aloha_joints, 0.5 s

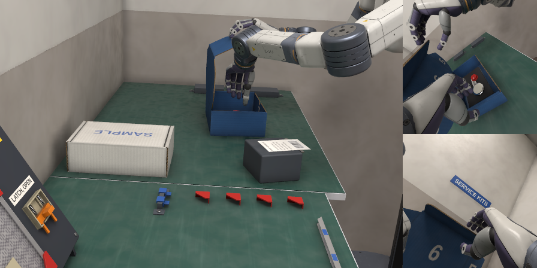R joints 11 29 -43 128 -48 -54 66, 542 -109 268, 84 4 -53, 53 2 85, 40, tips 15 19 124, 21 74 125, 4 74 126, -13 75 122, -27 77 109. L joints 62 36 -79 93 92 -51 -38, 516 38 125, -1 -7 -100, -11 99 -7, 40, tips 15 -19 125, 21 -74 125, 4 -74 125, -13 -75 121, -27 -77 110. Torso joints 773. Camera 615 1524 520, 2 -94 -33, -100 -3 5
[1.090, 0.633, -1.375, 1.624, 1.613, -0.892, -0.657, 0.42, 0.015, -0.019, 0.125, 0.021, -0.074, 0.125, 0.004, -0.074, 0.125, -0.013, -0.075, 0.121, -0.027, -0.077, 0.110, 0.195, 0.508, -0.744, 2.230, -0.834, -0.946, 1.149, 0.41, 0.015, 0.019, 0.124, 0.021, 0.074, 0.125, 0.004, 0.074, 0.126, -0.013, 0.075, 0.122, -0.027, 0.077, 0.109, 0.773]

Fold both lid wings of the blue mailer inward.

[1.099, 0.872, -1.277, 1.794, 1.624, -0.756, -0.133, 0.32, 0.015, -0.024, 0.124, 0.021, -0.070, 0.125, 0.004, -0.070, 0.125, -0.013, -0.071, 0.121, -0.027, -0.073, 0.110, 0.317, 0.766, -0.586, 2.324, -0.127, -0.972, 1.121, 0.33, 0.014, 0.023, 0.124, 0.021, 0.070, 0.126, 0.004, 0.070, 0.125, -0.013, 0.071, 0.122, -0.027, 0.073, 0.109, 0.771]
